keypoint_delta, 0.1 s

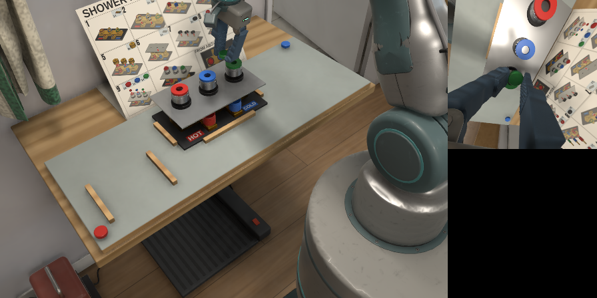R -29 589 882, -12 99 12, -70 -17 69, 25. Camera 773, -3 73 68, 100 4 0

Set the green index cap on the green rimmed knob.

R519505521495499508514502501
